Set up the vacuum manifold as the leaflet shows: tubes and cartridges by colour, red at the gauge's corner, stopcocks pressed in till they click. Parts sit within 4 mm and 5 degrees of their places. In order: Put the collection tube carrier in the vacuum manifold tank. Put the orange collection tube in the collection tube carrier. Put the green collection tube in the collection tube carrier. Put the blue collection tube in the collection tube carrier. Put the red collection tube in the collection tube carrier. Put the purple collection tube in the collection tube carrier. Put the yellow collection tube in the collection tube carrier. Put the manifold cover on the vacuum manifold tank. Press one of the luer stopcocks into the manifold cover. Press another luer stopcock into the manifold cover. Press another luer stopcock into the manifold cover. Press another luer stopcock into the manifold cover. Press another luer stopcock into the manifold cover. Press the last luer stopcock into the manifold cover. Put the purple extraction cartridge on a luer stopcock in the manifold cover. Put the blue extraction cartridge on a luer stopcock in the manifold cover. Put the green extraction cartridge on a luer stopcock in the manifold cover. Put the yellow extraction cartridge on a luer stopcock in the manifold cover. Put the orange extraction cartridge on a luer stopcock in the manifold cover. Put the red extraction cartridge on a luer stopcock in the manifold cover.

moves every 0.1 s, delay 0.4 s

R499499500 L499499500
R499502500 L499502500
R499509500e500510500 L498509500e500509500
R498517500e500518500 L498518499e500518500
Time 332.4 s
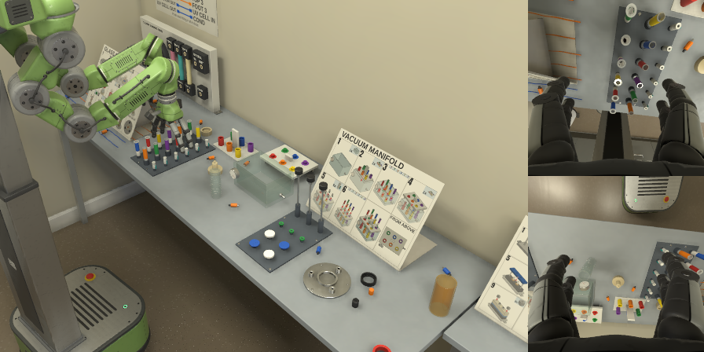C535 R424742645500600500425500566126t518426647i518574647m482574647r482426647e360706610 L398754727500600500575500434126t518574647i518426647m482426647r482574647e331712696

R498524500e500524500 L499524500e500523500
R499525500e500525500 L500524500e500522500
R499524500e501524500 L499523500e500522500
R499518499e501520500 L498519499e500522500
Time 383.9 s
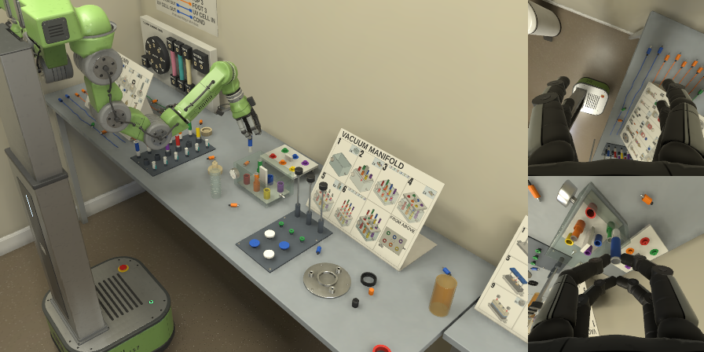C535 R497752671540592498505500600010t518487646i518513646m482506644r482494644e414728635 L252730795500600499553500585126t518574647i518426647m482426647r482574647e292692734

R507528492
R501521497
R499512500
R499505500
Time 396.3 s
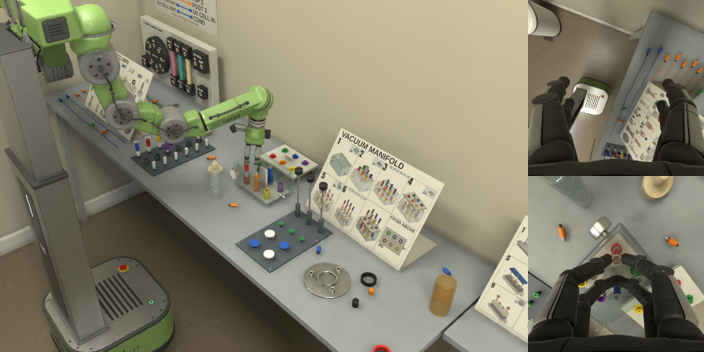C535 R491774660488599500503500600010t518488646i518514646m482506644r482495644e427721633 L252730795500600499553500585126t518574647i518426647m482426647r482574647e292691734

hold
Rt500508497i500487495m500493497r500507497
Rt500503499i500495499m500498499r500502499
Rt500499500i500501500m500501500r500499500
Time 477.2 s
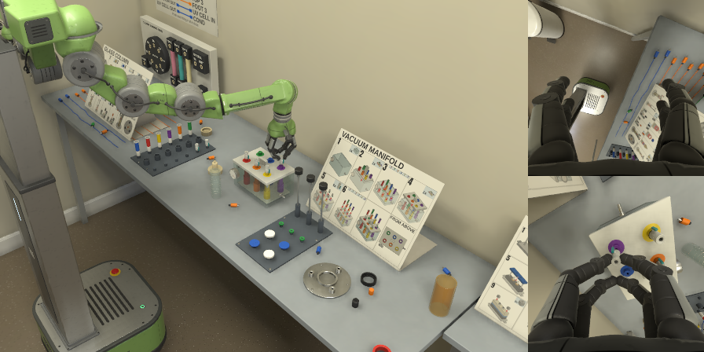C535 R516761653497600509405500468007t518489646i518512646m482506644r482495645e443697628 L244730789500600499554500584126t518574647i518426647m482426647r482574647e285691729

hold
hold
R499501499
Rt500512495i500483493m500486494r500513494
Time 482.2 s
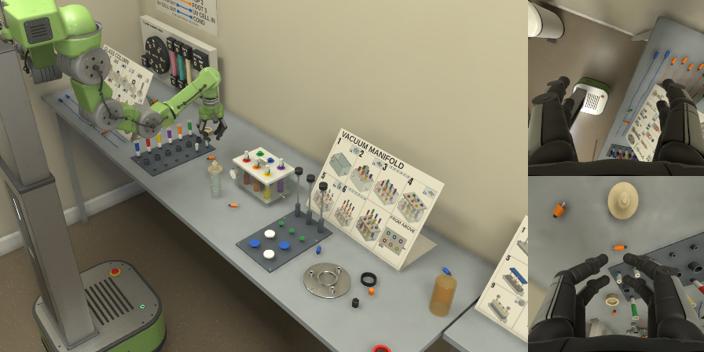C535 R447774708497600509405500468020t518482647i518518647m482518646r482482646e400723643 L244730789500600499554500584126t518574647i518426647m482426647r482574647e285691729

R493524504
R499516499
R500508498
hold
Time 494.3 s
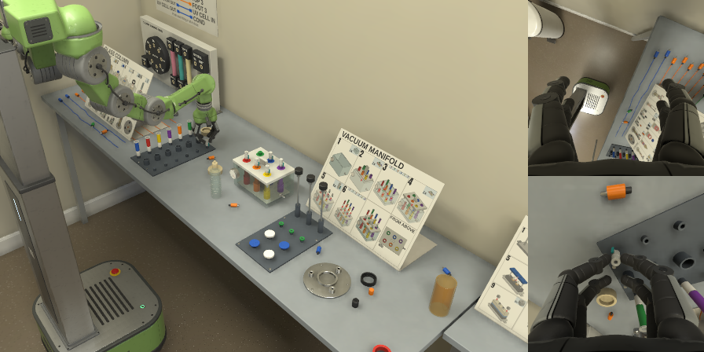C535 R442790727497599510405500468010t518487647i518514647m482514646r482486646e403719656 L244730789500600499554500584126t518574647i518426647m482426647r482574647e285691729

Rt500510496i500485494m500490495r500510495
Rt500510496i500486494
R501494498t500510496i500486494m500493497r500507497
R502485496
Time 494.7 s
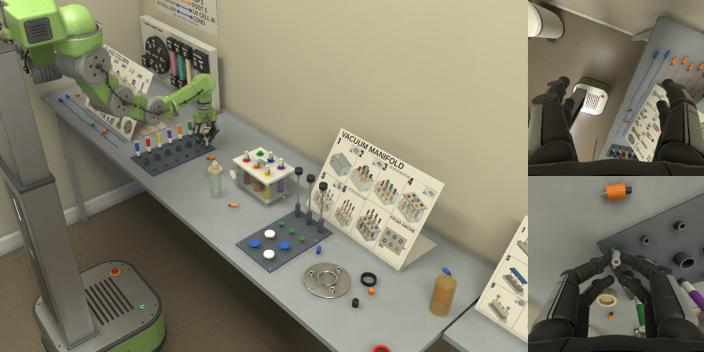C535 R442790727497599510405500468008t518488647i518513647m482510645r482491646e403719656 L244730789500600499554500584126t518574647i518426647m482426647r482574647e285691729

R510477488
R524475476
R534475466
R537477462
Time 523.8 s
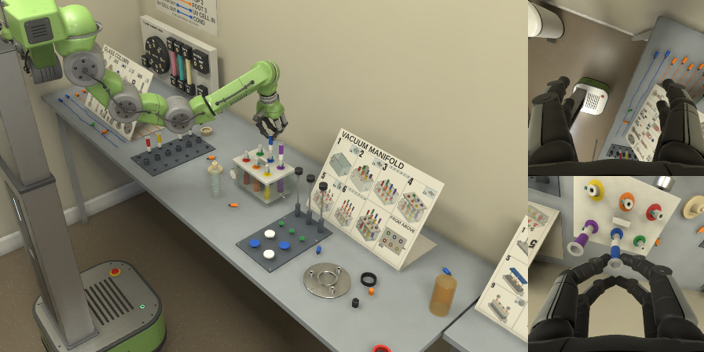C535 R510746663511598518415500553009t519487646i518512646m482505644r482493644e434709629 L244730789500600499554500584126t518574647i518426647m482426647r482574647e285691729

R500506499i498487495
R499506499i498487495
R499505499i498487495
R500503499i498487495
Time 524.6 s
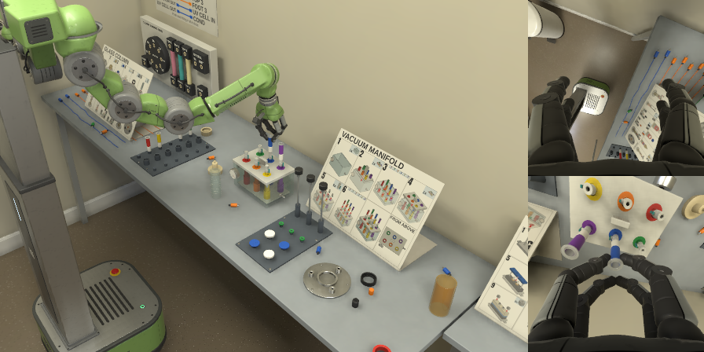C535 R509748664511598518415500553009t519487646i518512646m482505644r482493644e433710629 L244730789500600499554500584126t518574647i518426647m482426647r482574647e285691729

Rt500502499i499497499m500498499r500502499
Rt500499500i500501500m500501500r500499500
Rt500499500i500501500m500501500r500499500
Rt500498500i500502500m500502500r500498500
Rt500498500i500502500m500502500r500498500
Rt500494500i500506500m500508501r500493501
Rt500495500m500510502r500491502
Rm500510502r500491502
Rm500507501
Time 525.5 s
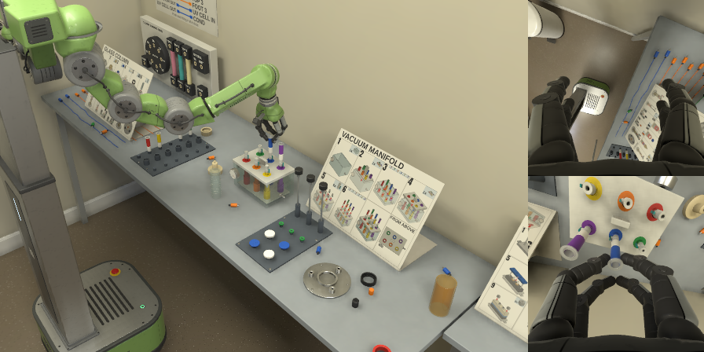C535 R510749664511598518415500553014t519485646i518514647m482507644r482491644e433710629 L244730789500600499554500584126t518574647i518426647m482426647r482574647e285691729

R499498498m500505501r500496501
R499490498
R499479499
R495468504
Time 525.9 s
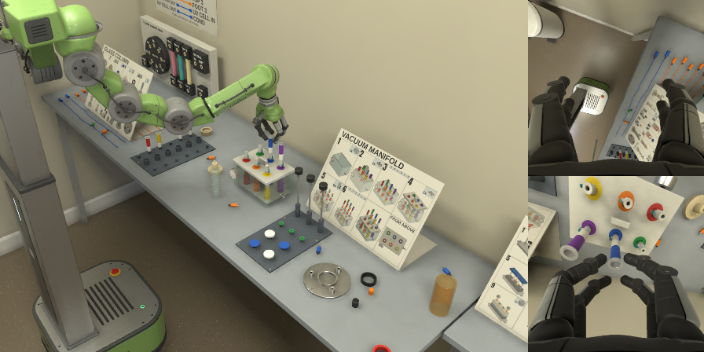C535 R510749664511598518415500553024t519480646i518520647m482517646r482483646e433710629 L244730789500600499554500584126t518574647i518426647m482426647r482574647e285691729

R489465510
R478482522
R467503533
R462515538
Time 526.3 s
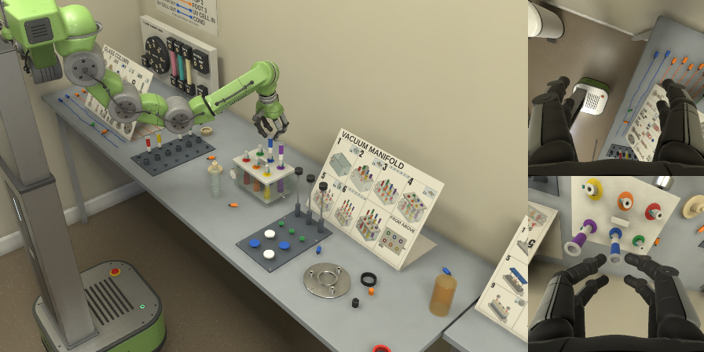C535 R509743664511598518415500553025t519479646i518520647m482520647r482480646e434708630 L244730789500600499554500584126t518574647i518426647m482426647r482574647e285691729

R462516538
R462517538
R462517538
R462516537
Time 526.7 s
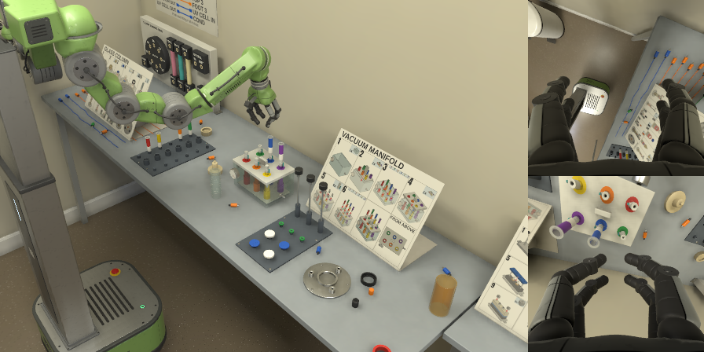C535 R499738674511598518415500553025t519479646i518520647m482520647r482480646e427711635 L244730789500600499554500584126t518574647i518426647m482426647r482574647e285691729

R463516537
R463516537
R463516538501499500500
R462516538
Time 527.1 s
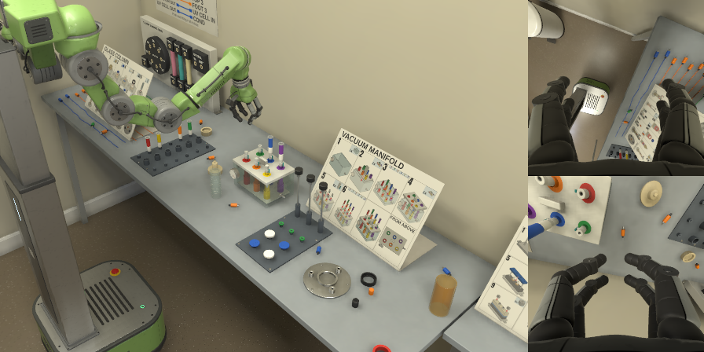C535 R485744689511598517415501553025t519479646i518520647m482520647r482480646e419716640 L244730789500600499554500584126t518574647i518426647m482426647r482574647e285691729

R462515538
R463515537
R463516537
R462516537
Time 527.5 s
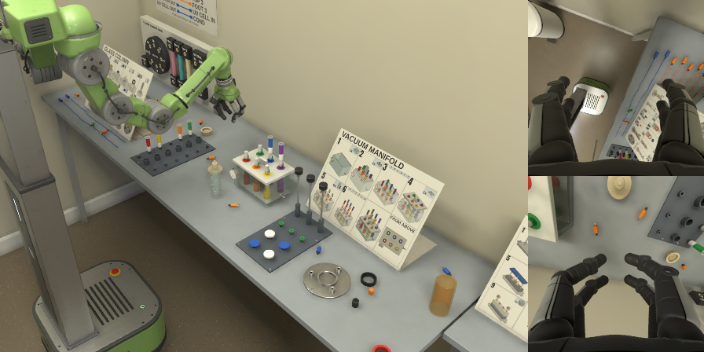C535 R467752707511598517415501552025t519479646i518520647m482520647r482480646e409721646 L244730789500600499554500584126t518574647i518426647m482426647r482574647e285691729

R462515538
R462515538
R463515537501499500500
R463517536
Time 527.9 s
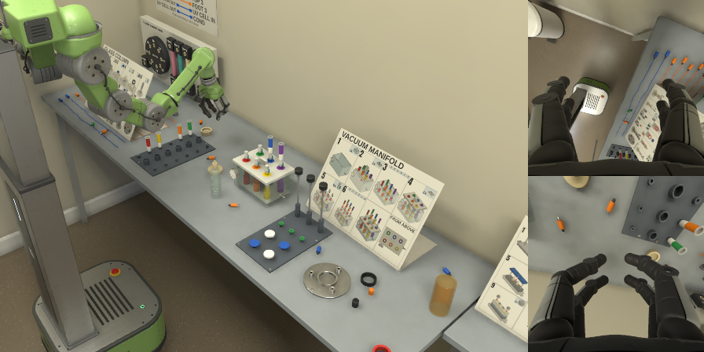C535 R451759724511598517415501552025t519479646i518520647m482520647r482480646e402722653 L244730789500600499554500584126t518574647i518426647m482426647r482574647e285691729

R465519535
R476526524
R488532511
R497528502
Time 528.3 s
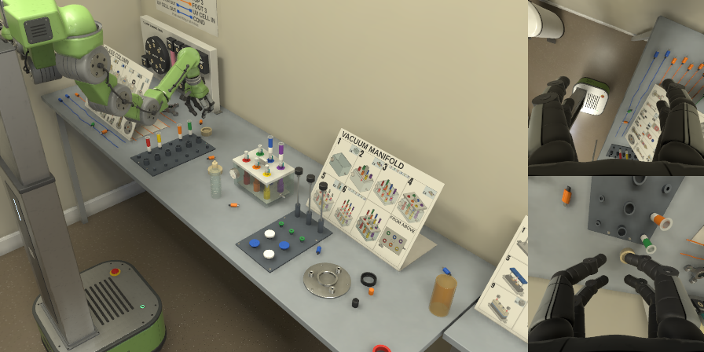C535 R437765738511598517414501552025t519479646i518520647m482520647r482480646e397720659 L244730789500600499554500584126t518574647i518426647m482426647r482574647e285691729

R500517499
R501509497
hold
hold
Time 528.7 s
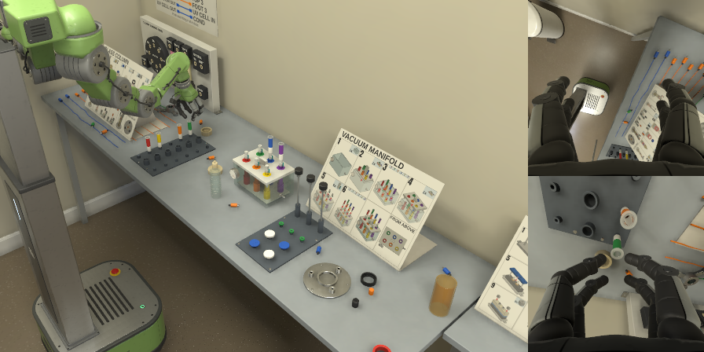C535 R425778750511598517414501552025t519479646i518520647m482520647r482480646e393718665 L244730790500600499554500584126t518574647i518426647m482426647r482574647e285691728

hold
hold
hold
hold
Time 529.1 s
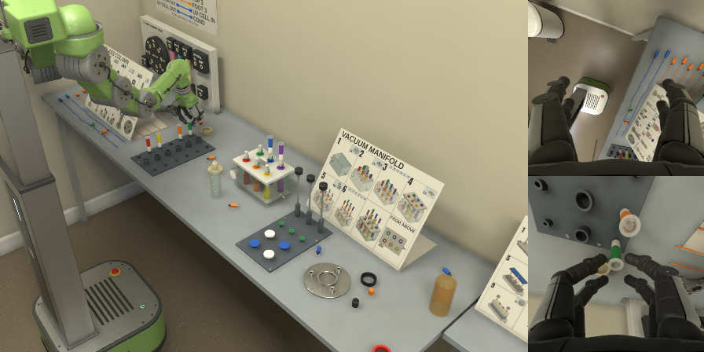C535 R426782749511598518414500551025t519479646i518520647m482520647r482480646e393718665 L244730789500600499554500584126t518574647i518426647m482426647r482574647e285691728

Rt500504500i500494500m500495500r500505500
hold
R500499499t500504500m500495500
Rt500504500i500494500m500495500r500505500
Rt500504500i500494500m500495500r500505500
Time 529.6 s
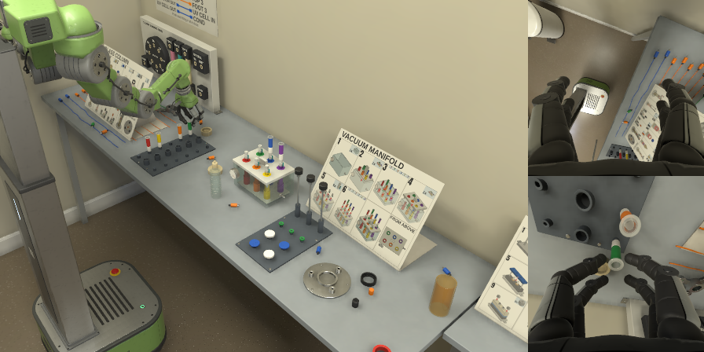C535 R426782749511598518414500551023t519480646i518519647m482520647r482480647e393718665 L244730789500600499554500584126t518574647i518426647m482426647r482574647e285691728

Rt500504500m500495500r500505500
Rt500501499i500497498m500498499r500502499
Rt500505498i500492496m500494497r500505497
Rt500508496i500487494m500490495r500509495
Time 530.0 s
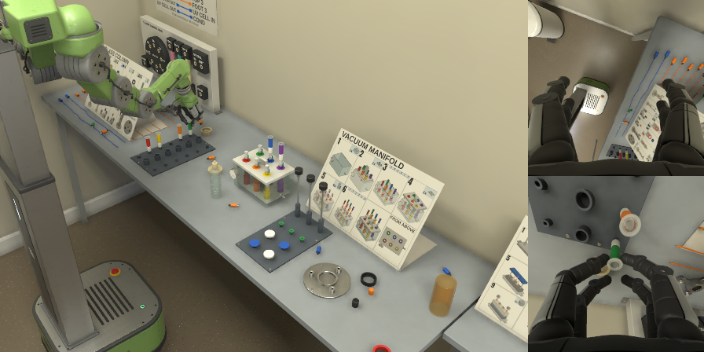C535 R426782749511598518414500551013t519485646i518513647m482514647r482486647e393718665 L244730789500600499554500584126t518574647i518426647m482426647r482574647e285691729

Rt500509496i500487494m500490495r500510495
R501494498t500510497i500487495m500492497r500508497
R502485497t500509497
R509478489
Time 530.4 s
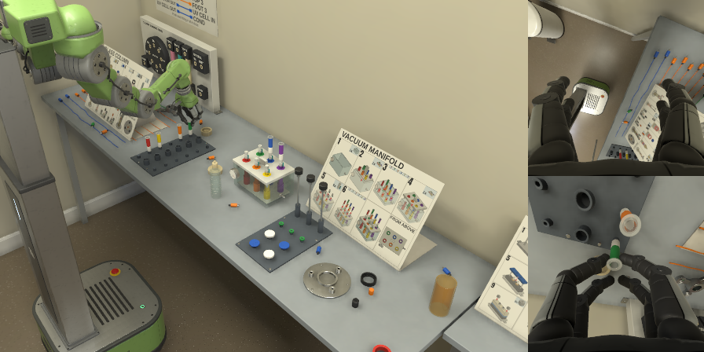C535 R426782749511598518414500551010t519486646i518512646m482507644r482492644e393718665 L244730789500600499554500584126t518574647i518426647m482426647r482574647e285691728

R522477476i500486494
R532478466500499501500
R536479462500498501500
R536481461
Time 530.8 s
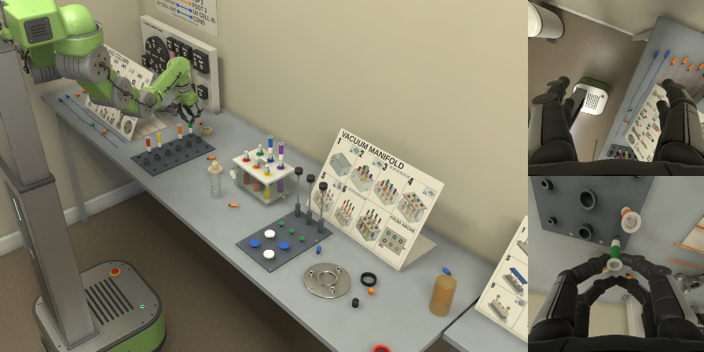C535 R426778749511598518414500551009t519486646i518512647m482506644r482494644e394718665 L244730789500600499554500584126t518574647i518426647m482426647r482574647e285691728

R536482461499499500500
R536482462499499499500
R537482462499499499500
R536482461499499500500
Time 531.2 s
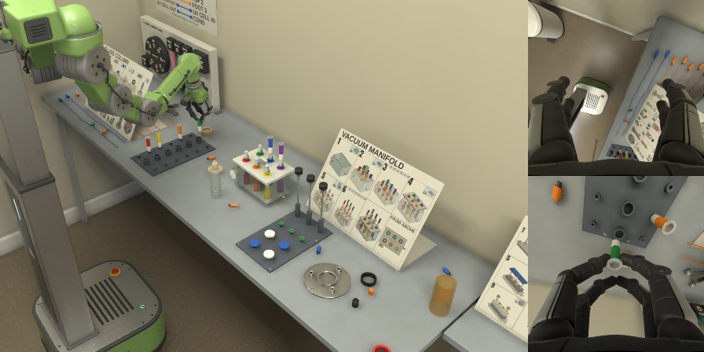C535 R440769735510598519413499550009t519486646i518512646m482506644r482494644e398722657 L244730789500600499554500584126t518574647i518426647m482426647r482574647e285691728

R536482461
R537483461500499500500
R537482462500498500500
R536482462
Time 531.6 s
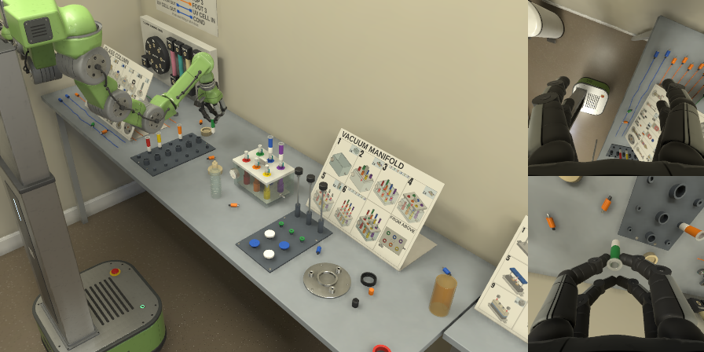C535 R455761720510598519413500549009t519486646i518512646m482506644r482494644e403723650 L244730789500600499554500584126t518574647i518426647m482426647r482574647e285691729

R536482462499499500500
R536482462499499500500
R536482462
R536484461500499499500
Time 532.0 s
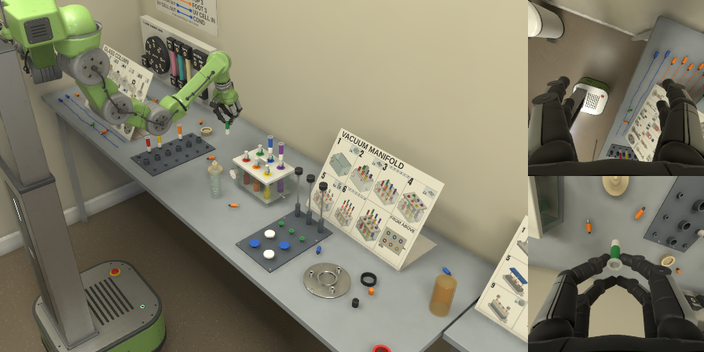C535 R472753703509598519411499547009t519486646i518512646m482506644r482494644e412720643 L244730789500600499554500584126t518574647i518426647m482426647r482574647e285691729

R536484461500498499500
R532487464
R528492470
R519500479
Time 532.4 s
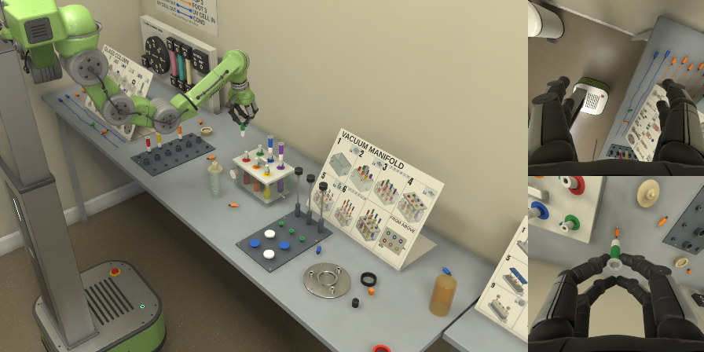C535 R488746687509598519411500545009t519486646i518512646m482506644r482494644e421715638 L244730789500600499554500584126t518574647i518426647m482426647r482574647e285691729

R508507490
R501509497
R499505499
hold
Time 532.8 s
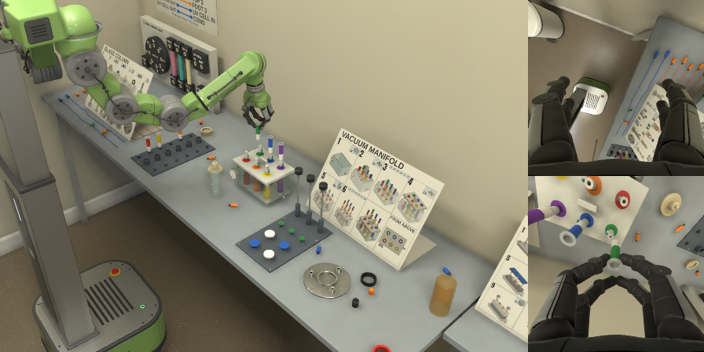C535 R500743675509598519410500544009t519486646i518512646m482506644r482494644e429711634 L244730789500600499554500584126t518574647i518426647m482426647r482574647e285691729

hold
hold
hold
hold
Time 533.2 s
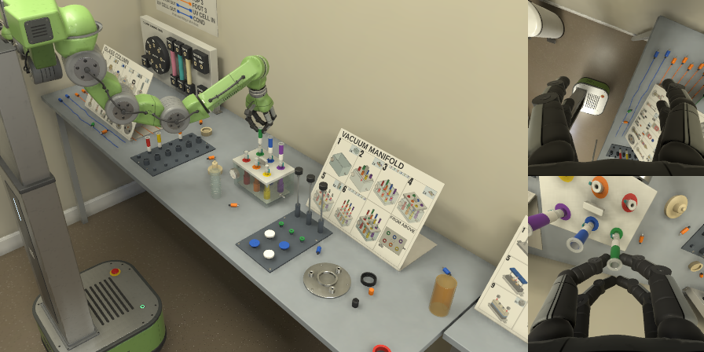C535 R500746674509598519410500544009t519486646i518512646m482506644r482494644e428712634 L244730789500600499554500584126t518574647i518426647m482426647r482574647e285691729

hold
R499500500499500499500
R498501501499500498500
Rt500509496i500487495
R499500499500500499500
R499502499
R499506499
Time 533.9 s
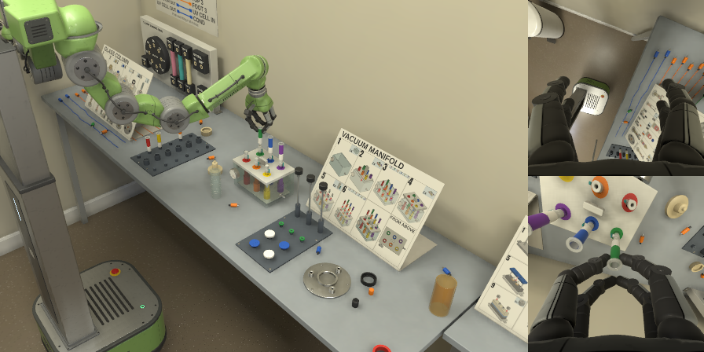C535 R500746675511598518410502544009t519486646i518512646m482506644r482494644e428712634 L244730789500600499554500584126t518574647i518426647m482426647r482574647e285691729

R500507498
R500506498
R500503498
hold
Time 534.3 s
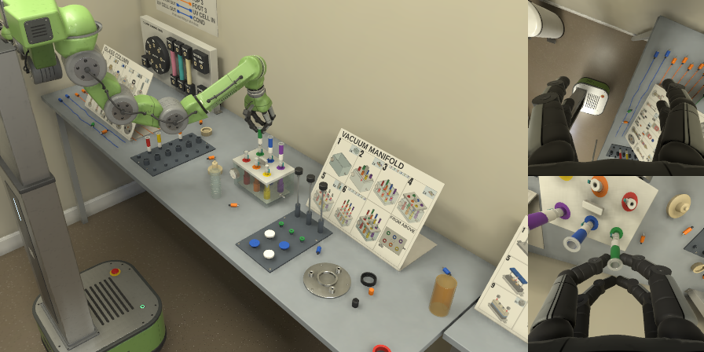C535 R500747675512598518410503544009t519487646i518512647m482506644r482494644e427713634 L244730789500600499554500584126t518574647i518426647m482426647r482574647e285691729

hold
Rt500506497i500490496m500495498r500505498
R500500499t500502499i500496499m500498499r500502499
Rt500499500i500501500m500501500r500499500
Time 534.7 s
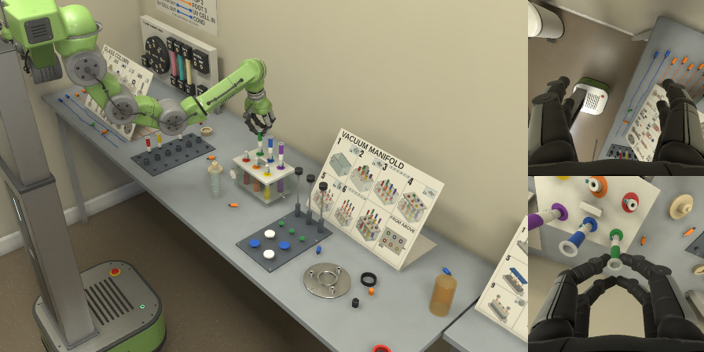C535 R500749675512598518410503544009t519487646i518512647m482506644r482494644e427714634 L244730789500600499554500584126t518574647i518426647m482426647r482574647e285691729

Rt500499500
Rt500498500i500502500m500502500r500498500
Rt500498500i500502500m500503500r500497500
Rt500494500i500508500m500508501r500492501
Rt500495500m500510501r500491501
Rt500497500i500505500m500509502r500491502
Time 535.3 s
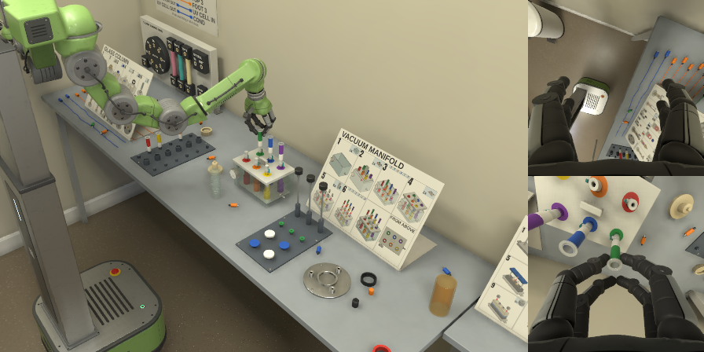C535 R500749675512598518410503544013t519485646i518513647m482507644r482492644e427714634 L244730789500600499554500584126t518574647i518426647m482426647r482574647e285691729

Rm500506501
R499498498m500504501r500496501
R499490498
R498480499500499500500
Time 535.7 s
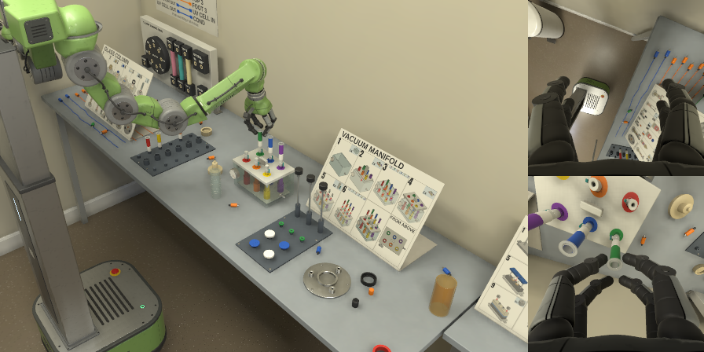C535 R500749675512598518410503544024t519479646i518520647m482515645r482485645e427714634 L244730789500600499554500584126t518574647i518426647m482426647r482574647e285691729

R492470503499497500500
R482469508498495501500
R469483515498493501500
R458501520498492502500
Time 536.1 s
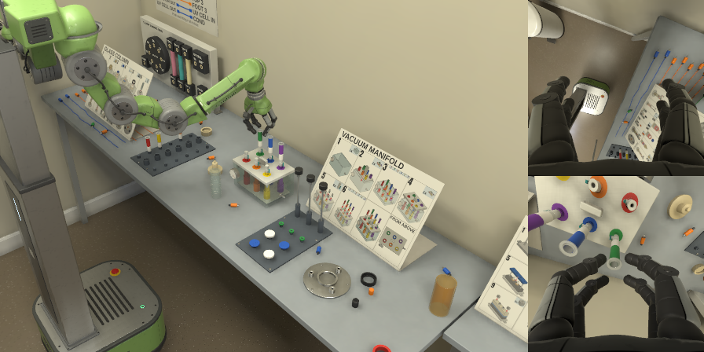C535 R500746675512598518410503544025t519479646i518520647m482520646r482480646e427713634 L244730789500600499554500584126t518574647i518426647m482426647r482574647e285691729

R453513522498492502500
R453516522498492502500
R453517522497492502500
R454516522497492502500
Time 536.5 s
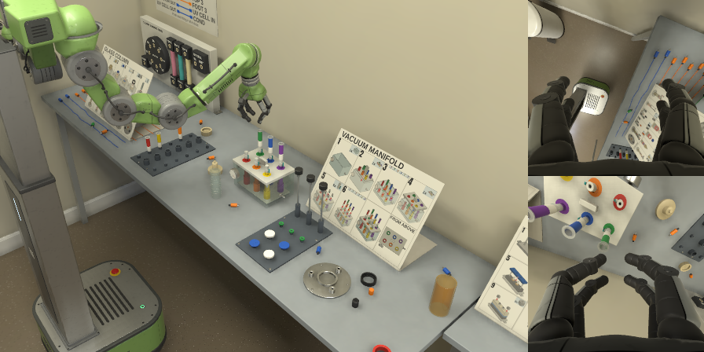C535 R490738680510598516407503537025t519479646i518520647m482520646r482480646e422711637 L244730789500600499554500584126t518574647i518426647m482426647r482574647e285691729

R454516522498492501500
R454516522498492501500
R453517522498492502500
R453516521498492502500
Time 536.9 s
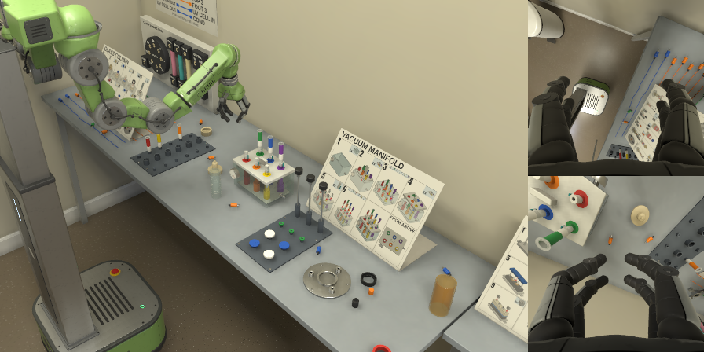C535 R470744690506599513403503525025t519479646i518520647m482520646r482480646e410717639 L244730789500600499554500584126t518574647i518426647m482426647r482574647e285691729

R453516522498492501500
R454516522498492501500
R453516521498492501500
R453516521498492501500
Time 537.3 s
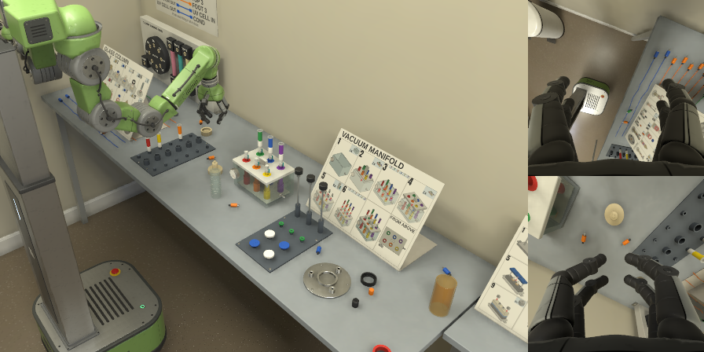C535 R450751699503599510401502514025t519479646i518520647m482520646r482480646e400721640 L244730789500600499554500584126t518574647i518426647m482426647r482574647e285691729

R454516521498493501500
R453516522498493501500
R453515522498492501500
R453516521498492501500
